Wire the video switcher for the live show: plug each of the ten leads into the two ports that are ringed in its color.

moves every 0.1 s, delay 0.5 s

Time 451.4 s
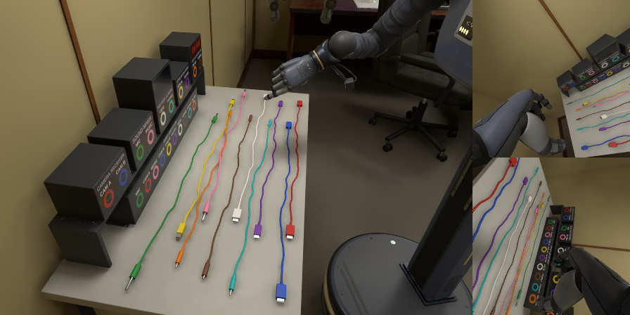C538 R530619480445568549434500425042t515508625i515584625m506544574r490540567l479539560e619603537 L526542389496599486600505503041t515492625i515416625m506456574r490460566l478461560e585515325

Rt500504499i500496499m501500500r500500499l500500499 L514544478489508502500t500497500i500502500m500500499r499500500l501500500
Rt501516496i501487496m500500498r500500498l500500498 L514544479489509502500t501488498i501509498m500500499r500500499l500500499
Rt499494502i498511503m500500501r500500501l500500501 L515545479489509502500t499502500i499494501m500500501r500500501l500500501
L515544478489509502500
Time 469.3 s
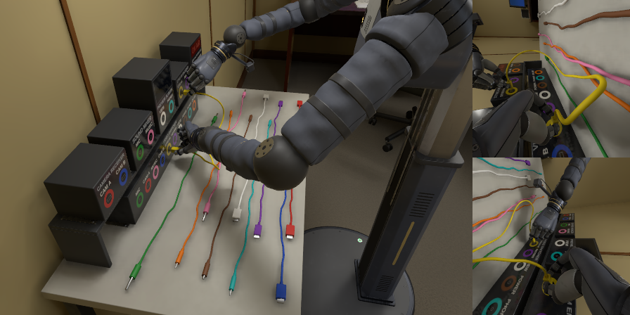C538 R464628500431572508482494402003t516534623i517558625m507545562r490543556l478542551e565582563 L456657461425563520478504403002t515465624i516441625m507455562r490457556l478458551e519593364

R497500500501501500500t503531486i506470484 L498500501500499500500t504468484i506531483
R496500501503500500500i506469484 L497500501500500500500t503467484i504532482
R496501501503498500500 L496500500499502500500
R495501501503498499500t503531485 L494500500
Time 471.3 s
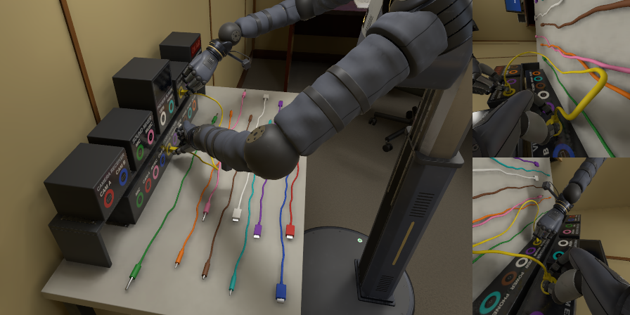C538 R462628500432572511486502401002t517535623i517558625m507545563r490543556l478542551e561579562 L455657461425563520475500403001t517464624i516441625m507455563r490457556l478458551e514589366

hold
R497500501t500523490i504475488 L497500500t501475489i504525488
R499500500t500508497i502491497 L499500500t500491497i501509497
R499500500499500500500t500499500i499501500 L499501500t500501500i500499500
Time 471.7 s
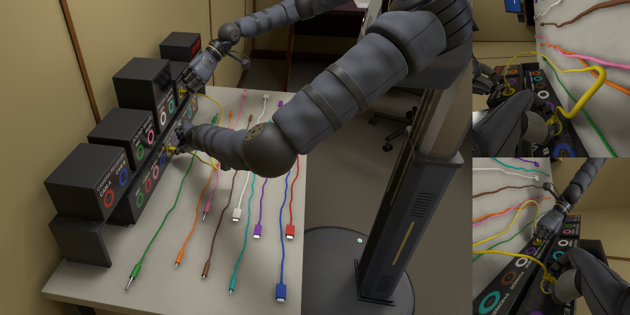C538 R461629501432572510487501401002t517535623i516558625m507545563r490543556l478542551e560579562 L454658461425563520474500404001t517464624i516441625m507455563r490457556l478458551e513588366

R500500500t500498500i499502500 L500500499t500502500i500498500
R503499499t500498500i499503500 L504497499t500503500i500497500
R508498498t500497500i500504500 L509493498t500504500i500497500
R517496496500503500500t499495501i499505500m500498503r500498504l500498503 L517484496t499505500i499495500m500501505r500502504l501502503
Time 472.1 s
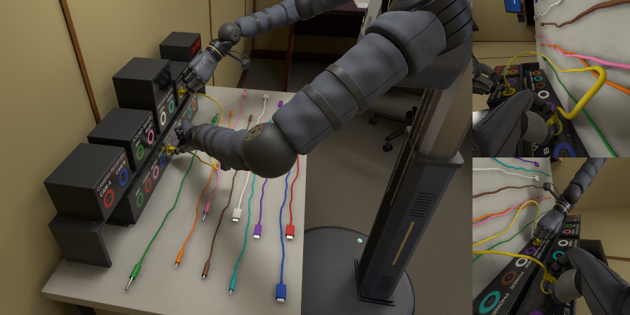C538 R462628501432572510487501401002t517535623i517558625m507545563r490543556l478542551e560579562 L454657461425563520474500404001t516465624i516441625m507455563r490457556l478458551e514588366

R525494494500507500500m500499503r500499504l501497505 L525475494t499504500i499497500m500502507l500501503
R534492492501510500500t498498501m500499507r500498507l500499503 L531467494m500501507r500502506l500502505
R540490491500512500500m500500505r500499504l501499505 L535463494m500501504l500501503
R543490491500514500500t499500500r500500503 L536461493m499500502r500500504
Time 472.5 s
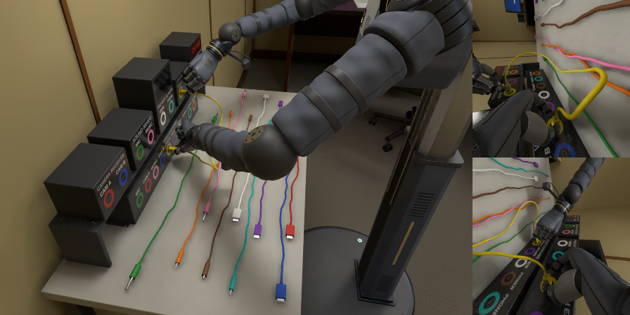C538 R462628500432572509487501401007t517531623i516561625m507545563r490543556l478542551e561579563 L455657461425563520474500403006t516468624i516438625m507455563r490457556l478458551e514589365

R543490491500514500500m499500502r500500502l501499504 L537462493m499500502r500500502l501500502
R543491491500511500500m499500502r500500502 L538464493m500500502r500500502
R542494493500507500500m500500502r500500502 L540469491r500500502
R537500504501505500500m500500502r500500502 L538483485500499500500m500499502l500500502
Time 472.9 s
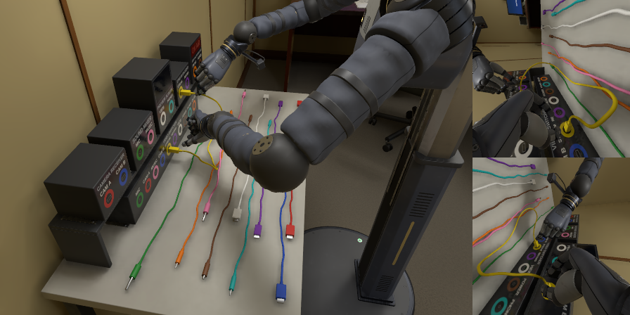C538 R474625498433572517476501403013t516527624i515566625m507543569r490541562l478540555e568582565 L466645459425563520474500404011t516472624i515434625m507457570r490459561l478460556e517587356

R529505514501505500500m500500502 L533497480501497500500
R519507517501509501500m500500502 L521504483501491500500
R510507517501513501500 L508505489500484501500
R506508521501516501500 L502505492500481501500
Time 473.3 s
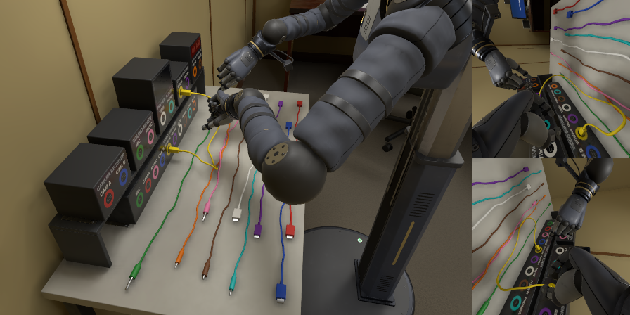C538 R493621494437573528460500408013t515527624i515566625m506543571r490541565l479539559e581589564 L483629455425563520474500404011t515472624i515434625m506458573r490459564l479461558e521584346

R506509527502517501500 L501506491500481500500
R507510530502516502500 L501506488500481500500e514518509
R508511530502516502500 L500506486500481501500e514517509
R508511530502516502500 L500507485501481501500e515517509
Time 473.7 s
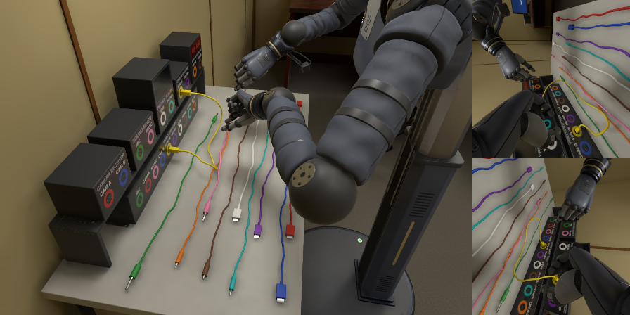C538 R505623500440572536450501414013t515527624i515566625m506543574r490541566l479539560e593589567 L495627448423563514483500401012t515472624i515434625m506457574r490459566l478461559e530586339

R507510531501517501500e512500500 L499508485501481501500
R507510531501516501500e510499500 L499508484500481501500
R507510531502516502500e510501498 L499508484500481501500
R507511531502516502500e510502497 L499508485500481501500
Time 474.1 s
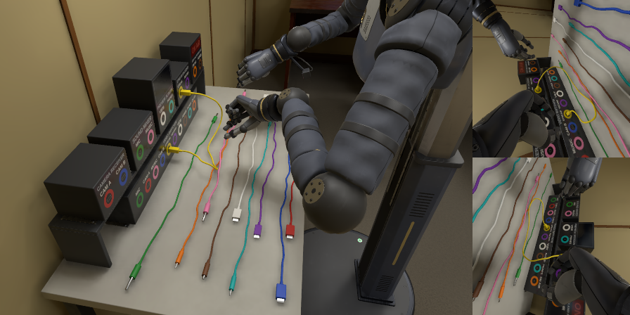C538 R508627512449569551430501428013t515527624i515566625m506543574r490541566l479539560e600590565 L495630442422563491512501401012t515472624i515434625m506457574r490459566l478461560e537596342

R507510531502516501500 L499508485500481501500
R507510531502516501500 L498508485500481501500
R506510530502517501500 L497507486500481500500
R506510528501517502500 L497507487500481500500
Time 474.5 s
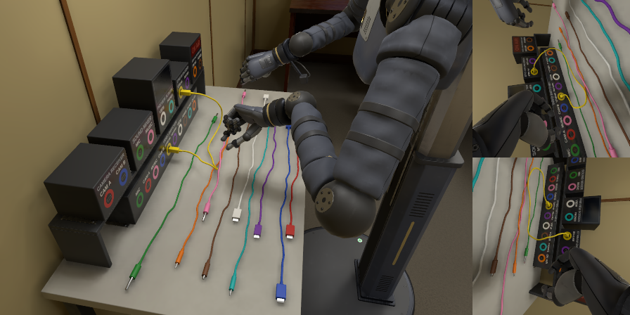C538 R511631526461568563415501447013t515527624i515566625m506543574r490541566l479539560e606590565 L495633435427562471539502408012t515472624i515434625m506457574r490459566l478461560e544603346

R504509526501516502500 L496507488500481501500
R503509523502516501500 L496507489500482501500
R501509520502516501500 L496507490500482501500e501508519
R498511521501514501500 L495507491500481500500e500507520
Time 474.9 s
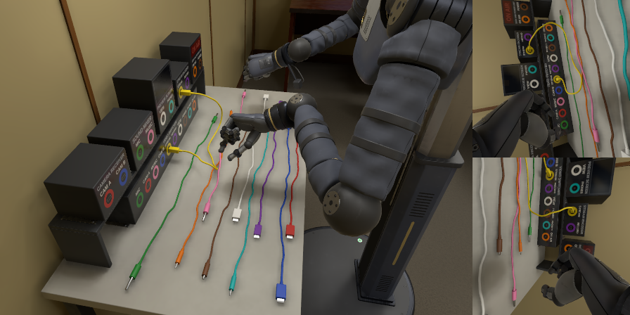C538 R515635538474566571406500466013t515527624i515566625m506543574r490541566l479539560e610591564 L494636428436561454561503420012t515472624i515434625m506457574r490459566l478461560e549608351

R496514525501512501500 L493508490501481500500e501507520
R490520528501510501500 L489515485500484501500e501504512
R485524528501509501500 L483523479500486501500
R482524521501507501500 L477527481500488500500
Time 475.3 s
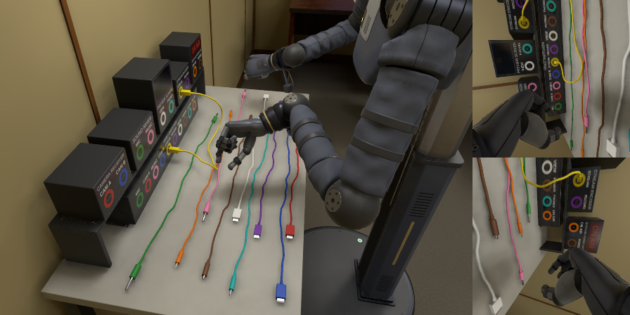C538 R517640551493564577400498493013t515527624i515566625m506543574r490541566l479539560e611595561 L493639422453561437582504443012t515472624i515434625m506457574r490459566l478461560e552613359

R482520514501505501500 L475527487501490500500
R486514508500504501500 L480519494501493501500
R492508505 L488511497500496500500
R497504502500501500500 L495504500
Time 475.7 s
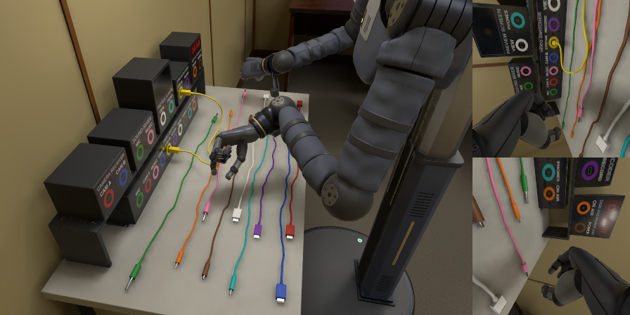C538 R515647562506563578401496511013t515527624i515566625m506543574r490541566l479539560e608599557 L490645415470561427594505466012t515472624i515434625m506457574r490459566l478461560e552616366

hold
hold
hold
R501503500500499500500 L500504500500499500500t500498500i500502500
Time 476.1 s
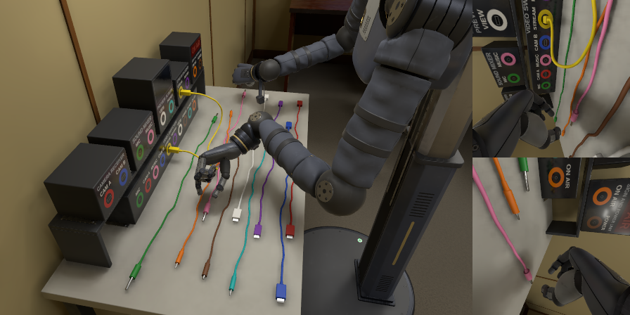C538 R508655568511562577402495519013t515527624i515566625m506543574r490541566l479539560e601604552 L481655410481562424598505480012t515472624i515434625m506457574r490459566l478461560e551616370

R501507500 L500507500t500493498i501507498m500500499l501500499
R501513500501498500500 L500513500500497501500t500498500i500502500m500499500l501500500
R501517499501497500500 L501518500500496501500t500493498i500508498m500500499r500500499l500500499
R501520499e499502498 L501521500500497500500t499502501i499498501m500500501r500501500l500500501
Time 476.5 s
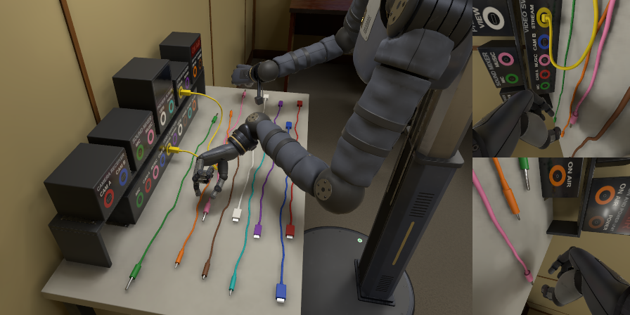C538 R508655568512562578402495519013t515527624i515566625m506543574r490541566l479539560e600605551 L480655410481562424598505480012t515472624i515434625m506457574r490459566l478461560e550616371

R501520500500499501500 L500520500t500494499i501506499m500500499r500500499l500500499
R500515500 L500516500t499504501i499496501m500500501r500500501l500500501
R500509500 L500510500t500504501
R500504500 Li499495501
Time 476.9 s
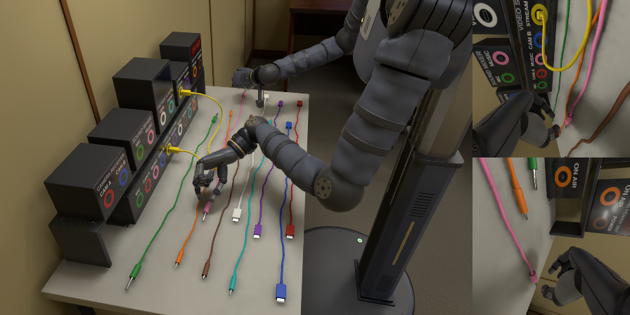C538 R508659568510561578402495517013t515527624i515566625m506543574r490541566l479539560e600605550 L480660410484561423598506483006t515468623i516438625m506456574r490459566l479461559e550617373

hold
Lt502504501i500499500
Lt503504501
Rt502504500i500496500 Lt502499501i500504500
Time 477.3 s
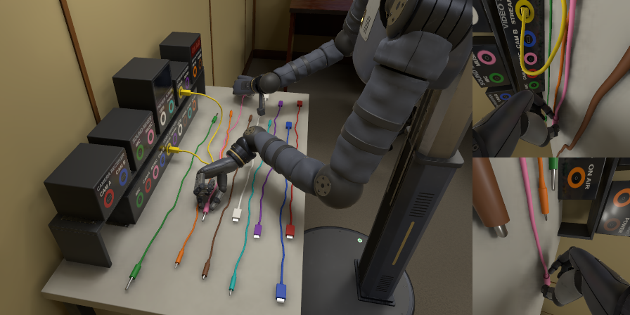C538 R509667568509561579401494515013t515527624i515566625m506543574r490541566l479539560e600607549 L481667410485561423599506485004t515467623i516439625m506456574r490460566l479461559e551618376

Rt502505500i500495500 L499501499t502497501i500504500
R500501500i500495500 Li500505500
Rt502505500i500495500 L498502500t502495500i500505500
Rt502504500i500495500 Lt502494500i501506500
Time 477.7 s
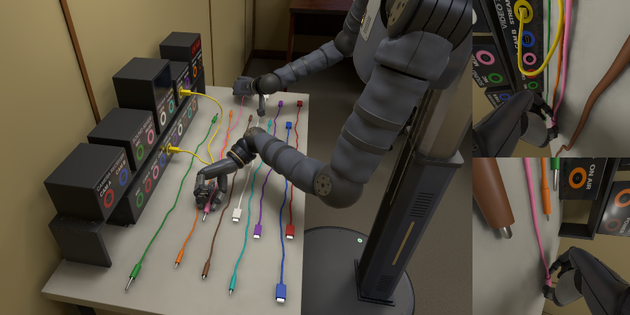C538 R508667568509561579401494515013t513527624i515566625m506543574r490541566l479539560e600607548 L481667410485561423599506485007t513469624i515436625m506456575r490460566l478461560e551618376

Rt502505500i501494500 Lt502497499i500502499
Rt502503500i500498500 L500502499t503493498i501506498m500500498r500500498l500500498
Rt502504499i501494498m500500499r500500499l500500499 Lt503492497m500500497r500500497
R500501500t502506498i501493497m500500497r500500497l500500498 Li501507498m500500497r500500497l501500497
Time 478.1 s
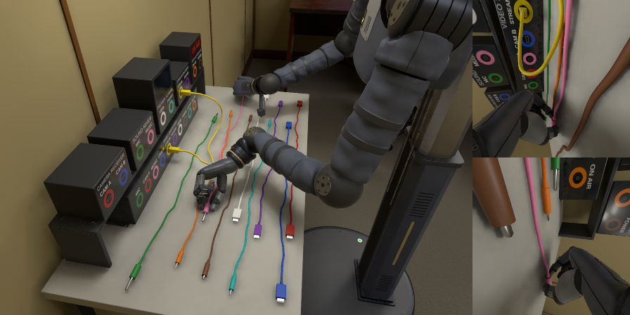C538 R509667568509561579401494515007t513531624i515561626m506543574r490541566l479539560e600607548 L480667410485561423599506485004t513467625i515440626m506456575r490460566l478461560e551618377

R500500499t502508498i501492498l501500497 L500500500t502493498m500500497r500500497
R500498499m500500497r500500497 L500498500m500500497r500500497l501499498
R500494498t502506498i501493498m500500497r500500497l501500497 L500494501m500500497r500500497l500500498
R500490498t502506499i501494498m500500497l500501498 L501490502t501495499i501506498m500500497r500499498l500500498
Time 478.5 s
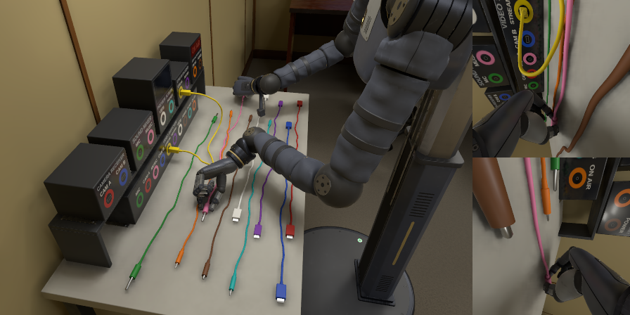C538 R509667568508561579401494515003t513533625i516559626m506543574r490541566l479539560e600607548 L480667410485561423599506485002t513466625i516441626m506456573r490460565l478461559e551618377

R500487497t501506499r500501498 L501488503l500500499e496498499
R499487497 L501487503t501494499e495498499
R499490498 L500490502i501505499
R499494499 L500494502
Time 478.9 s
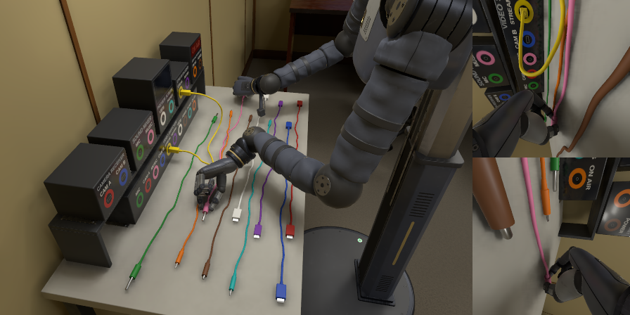C538 R509667568509561579401494515002t514534624i516558626m506543571r490541563l479539557e600607549 L480667410485561423599506485002t514466624i516441626m506456570r490460561l479460556e551618377

R500497500 L500497501
hold
hold
hold
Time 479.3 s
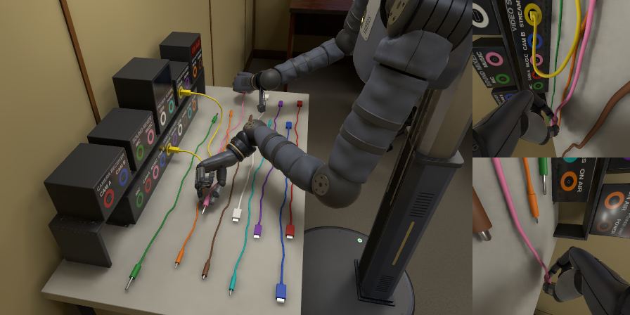C538 R508662566508561578401494515003t514533625i516558626m507543568r490541560l479540555e601606550 L480662412485562423599506485002t513467625i516442625m507456567r490459560l479460555e550617376

R501498497500498500500t500509498i501493498 L502497500500501500500t501492498i501508498
R502495493500497500500t500510497i501492497m500501498r500500499l500501499 L504493500500504500500i501508497m500500499l500499499
R505490487500495499500t501509497r500501498l500501498 L508486501499508500500t501491498r499499499
R507485482500492499500m500501498 L512480501499512500500i501508497m500500498r499499498l500499498
R509480476500488500500m500500498r500501498 L515475501500515500500
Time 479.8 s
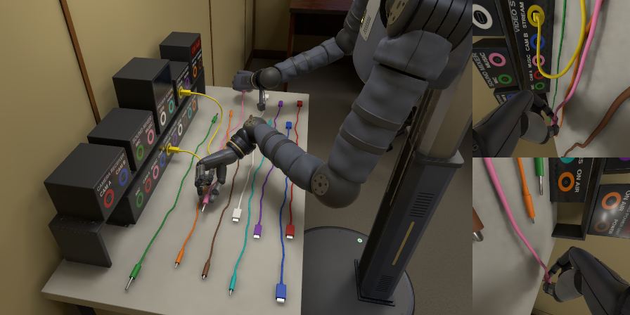C538 R508661566509561578401494515003t514533625i516558626m507543568r490541560l479540555e601606550 L480661412485562423599506485002t514466625i516441626m507456567r490459560l479460555e550617376

R510476471500486500500 L516472502500518499500t502491497i501509497
R511474469501486499500t502510497i502491497l500500499 L516471503499519499500i501508497
R510474468501486499500t502512497i502489497m500500498r500500499l500501499e509485513 L514472504499518500500t502490497i502510497m500499499r500499499e499487471
R508475465500485500500t502513496i502488496l500501499 L512477505499518500500t502488496i502511496m500499498l500500499e497486473
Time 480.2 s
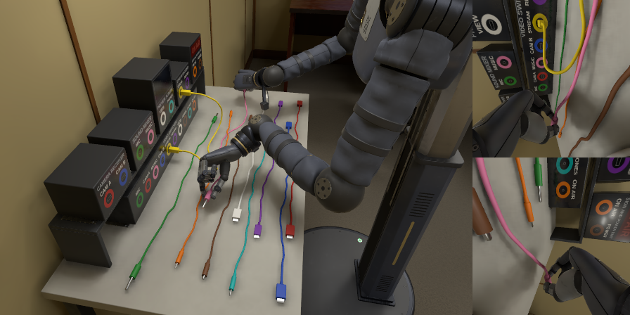C538 R509658562504561579401495509003t513534625i516558626m507544567r490542559l478541553e602605551 L483656412478561424597505477002t513466625i516442626m507456566r490458559l478459554e551617373

R506478464500486500500t502514495i502486495r500501499 L509481505499518500500t502487496i502513496r500499498
R503482465500487499500t502516495i502485494l500500499 L507486504499518500500t502485495i502514495
R501484468500486499500t502514496i502486495r499500499 L506489503499519499500t501490497i501510497m500500499
R499488470501485499500t501509497i501491497m500501499 L504490503500519499500t501492498i501508498
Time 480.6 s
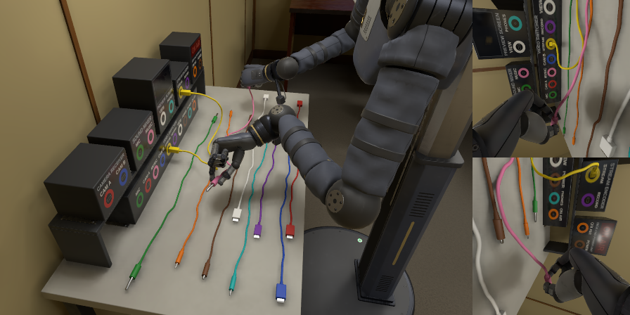C538 R513647550489561579401496489003t514534624i516558626m507544565r490543558l478541552e609600556 L489644414459561432588505452002t514466625i516442625m507456565r490458558l478459552e553614360

R497490471501485500500t502509498i501492498 L504491504500518499500m500500501r500500501
R495492469500485500500m500500501l501500501 L503491505499518500500
R495493467500485499500r500500501 L503492505499519500500i501509497
R494493464500484499500 L502493504500519500500
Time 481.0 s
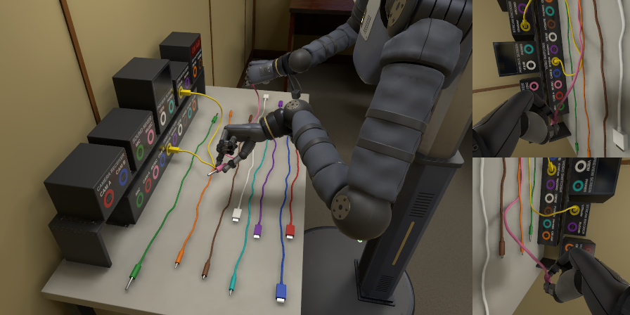C538 R515638535473561574405496468002t513534624i516557626m507545563r490543557l478542551e610596559 L492637416442560445571504430001t514465624i516442626m507455563r490457556l478459551e552608349

R493492463500484500500 L501494504500519499500
R492492463500485500500e483505498 L500495505500519499500
R492493464500485499500 L499496505500518499500t501490497i502510496
R492493465500484499500 L497498505500518500500t501492498i502509497m500500499r500500499
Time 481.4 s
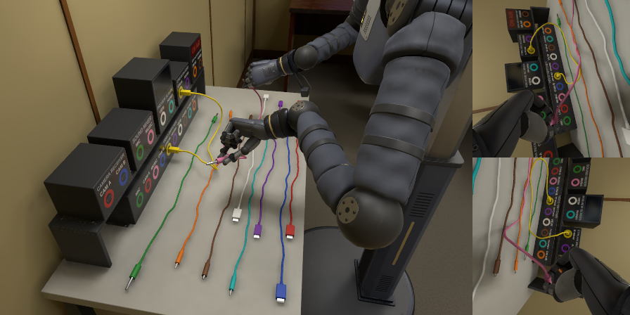C538 R513634521457560567415497448003t513534625i516558626m507545563r489543556l478542551e609596560 L493633419429560462549502413002t514465625i516441626m507455564r490457557l478459551e550599338

R493493464499484499500i502490497 L495500505499519500500t501491497
R493492464500485499500i501491497 L490505506499518499500
R492492464500485499500 L483511508500515499500
R491493464500484500500 L474523508500511500500t501490497i501511496
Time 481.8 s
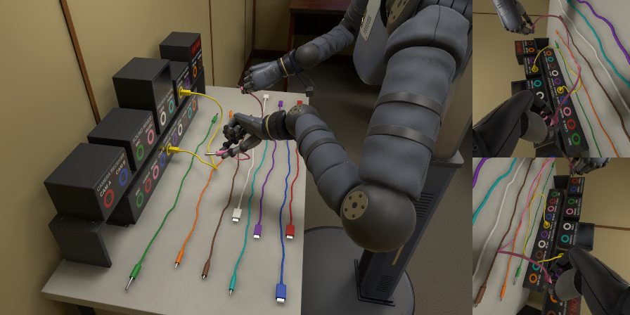C538 R509631505443560556429498430003t513534625i516558626m507545564r490543557l478542552e603598558 L493630422422560483523501403002t514466625i516442626m507455564r490457557l478459551e548589329

R491493465500484500500t502510497i502491497 L466532508500507500500t501491498i501509497
R492493466500485499500t502512496i502489496m500500499r500500499 L463536508500505499500
R493493466499486499500t502513496i502488496l500500499 L464536507500505500500t501489497i501511497
R494494471500488499500t502515495i502486495 L468532505500504500500t502488496i502512496
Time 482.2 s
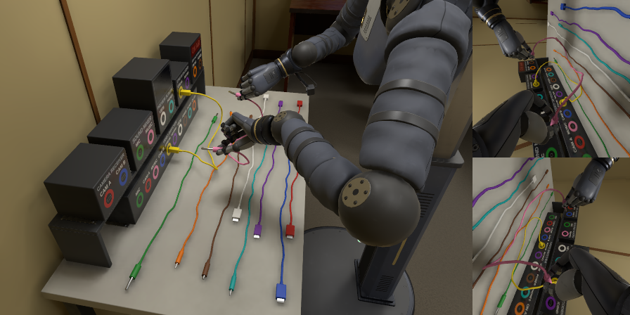C538 R505627489433561542447500415003t513534625i516557626m507545564r490543557l478542552e595601556 L490631425420560503497500400002t514465624i517441626m507455563r490457556l478459551e544580325

R495495478500490500500t501510497i501491497 L474527504500503500500t502486496i502514495
R497496485500493500500t502509497i501492497 L481519504500503500500t503485495i503515494
R498498491500496500500 L489512503t502486496i502513495
R500499496499498500500t502509498m500500501l501500501 Lt502488496i501511496l500499499
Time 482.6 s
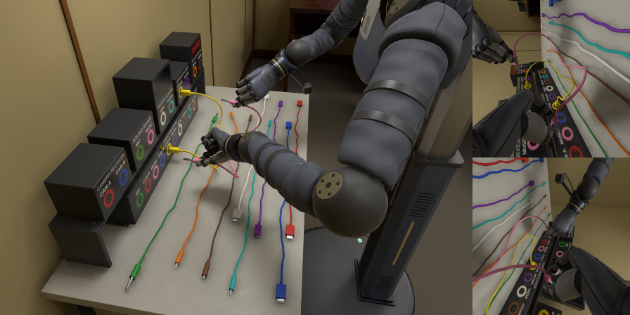C538 R502625475426561528465500406003t513534625i516557626m507545564r490543557l478542552e584602553 L477643429421561510487500401002t513466625i516442626m507455563r490457556l478459551e537583331

Rr500500501 L500501499t502492498i500507498
Ll501500500
R500500500 L500500500m500500501r500500501
Ll501501501
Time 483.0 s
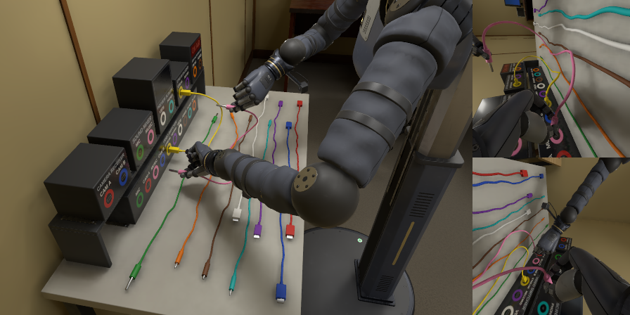C538 R499623464423561516480501402003t513534624i516557626m507545563r490543556l478542551e575602550 L465655431422561515481500402001t513466625i517443626m507455563r490457556l478459551e532588339

hold
hold
hold
L498500501
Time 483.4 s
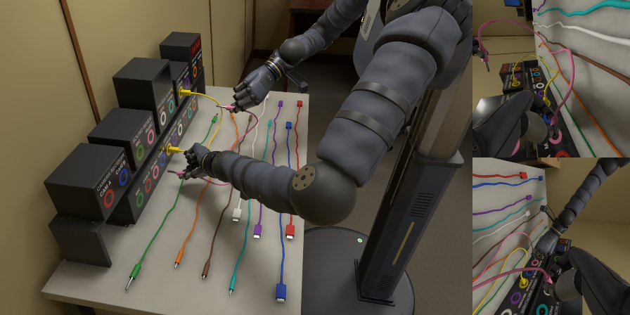C538 R499622463423562515481500402003t513534625i516557626m507545564r490543557l479542552e575601550 L465656431422561515481500402002t513466625i516442626m507455563r490457556l478458551e531588340

L495501502500499500500
L492502502500497500500
L489503503500497500500
L489502503500497500500
L489501503
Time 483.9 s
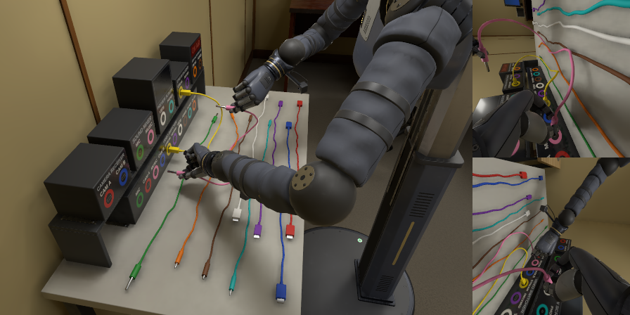C538 R499623463423562515481500402003t513534625i516557626m507545564r490543557l479542552e575602550 L464656431422561515481500402002t513466625i516442626m507455564r490457557l478459552e531588340

L491501503
L493501501
L495500501
L496499501
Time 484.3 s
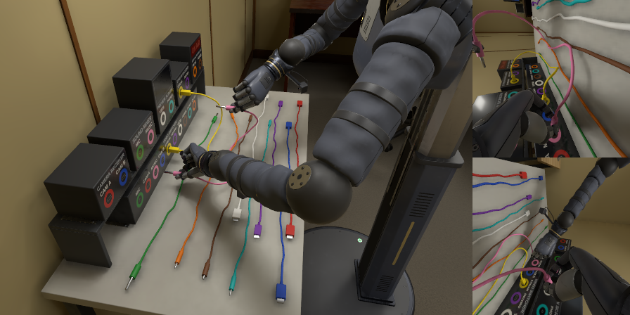C538 R499623463423562515481500402003t513534625i516557626m507545564r490543557l479542552e575602550 L461657432422561513484500401002t513466625i516442626m507455564r490457557l478459552e530589342

L497500501
hold
L499500500
L499499500
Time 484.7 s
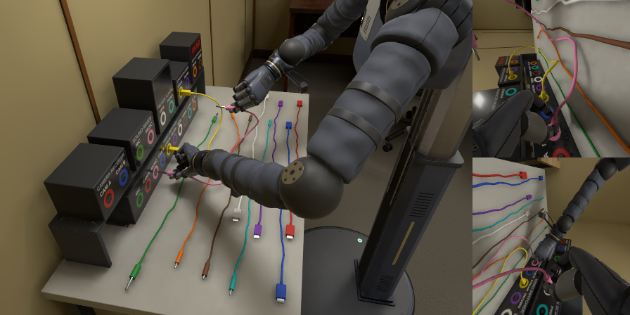C538 R499623463423562515481500402003t513534625i516557626m507545564r490543557l479542552e575602550 L457658433421561511486500401002t513466625i516442626m507455564r490457557l478459552e528590345

L498500501
L498500501
Rt503510497i501493498
hold
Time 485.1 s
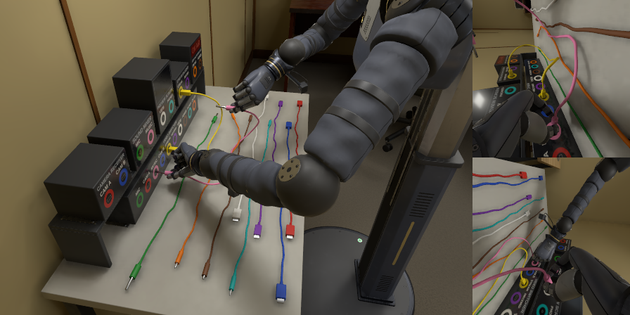C538 R499623463423562515481500402003t513534625i516557626m507545564r490543557l479542552e575602550 L456658433421561511486500401002t513466625i516442626m507455564r490457557l478459552e527589345

hold
hold
hold
hold
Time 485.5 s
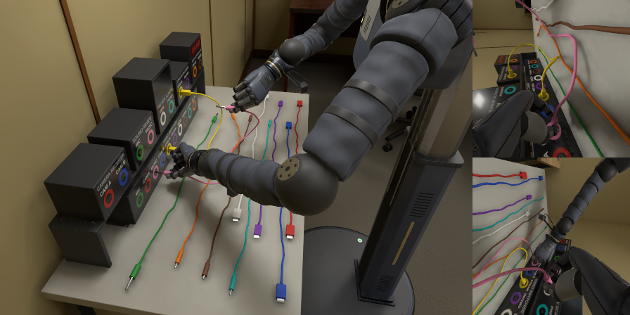C538 R499623463423562515481500402003t513534625i516557626m507545564r490543557l479542552e575602550 L455658434421561512485500401002t513466625i516442626m507455564r490457557l478459552e526589346

hold
L498500500t501490497i502510497
L495500500t501488496i502511496r500500499
L494499501m500500499l500499500
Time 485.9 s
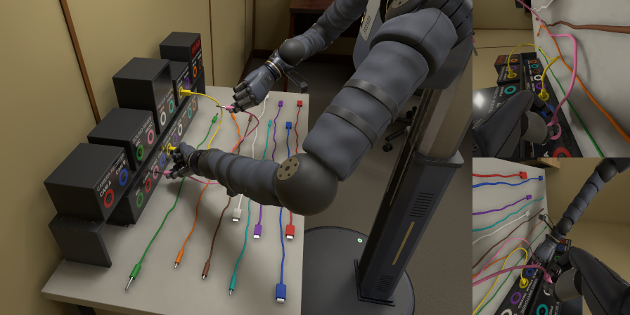C538 R499623463423562515481500402003t514534624i516558626m507545564r490543557l479542552e575602550 L455658434421561511486500401002t513466625i516442626m507455564r490457557l478459552e526589346

L494499501
L494500500l500499499
L493500500500501501500t502486496i502513495
L493500500t502484495i502515494
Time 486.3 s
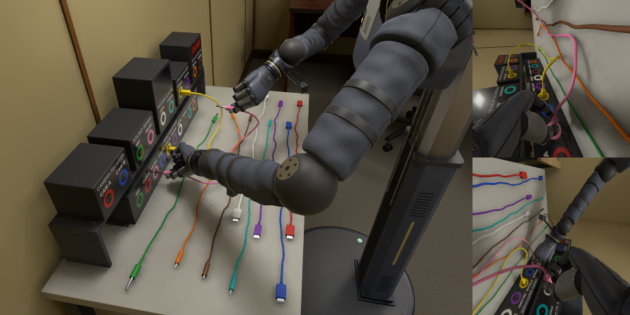C538 R499623463423562515481500402003t514534624i516558626m507545564r490543557l479542552e575602550 L455658433421561511486500401002t513466625i516442626m507455564r490457557l478459552e526589346

L494500500t502481494i503517493
L496500500t502479492i503519492
Lt502477491i503521491
Rt501508497i501491497 Lt503476491i503522490
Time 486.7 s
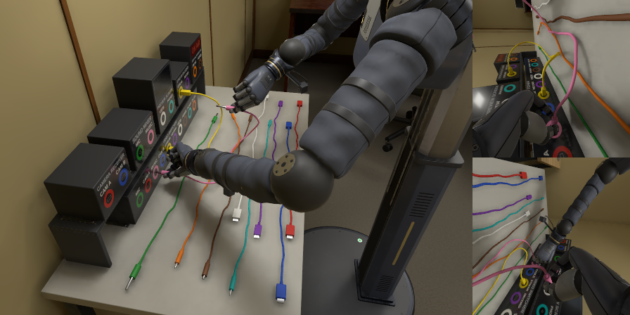C538 R499622463423561515481500402003t514534624i516558626m507545564r490543557l479542552e575602550 L453658434422561512485500401002t514466624i516442625m507455563r490457556l478458551e525588347

hold
hold
hold
Lt503482494i502517493
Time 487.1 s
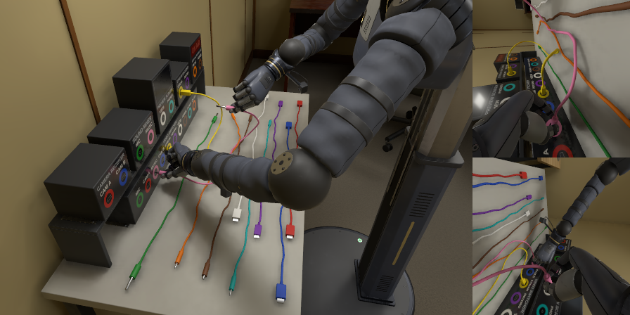C538 R499623463423562515481500402003t514534624i516558626m507545564r490543557l479542552e575602550 L451658434421560512484500401001t514465624i517443625m507455563r490457556l478458551e524588348

L499500500t501494498i500506498
Lt500501500i500499500
L500500500t500502500i500498500
L503500500500501498500t500503500i500497500
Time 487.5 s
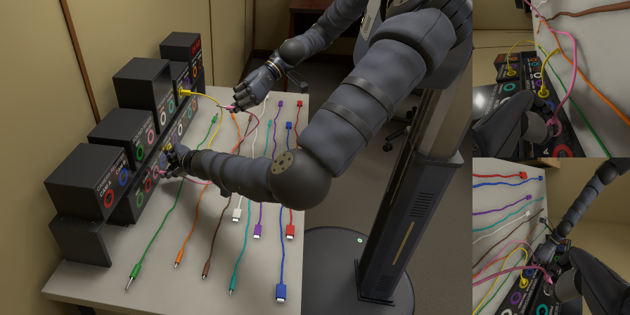C538 R499622463423562515481500402003t513534624i516558626m507545564r490543557l479542552e575602550 L451658434421560512485500401001t513465624i518443625m507455563r490457556l478458551e524588348

L508500499499502497500t500504500i500496500
L511500498499502497500t501504500i499496500m500501505r500501502l500502503
L512501498499502496500i498497500m500500506r500502506l500501503
L510501498t501501500m500500506r500501504l501502506
L507500499500501498500t501500500m499500506l501501504
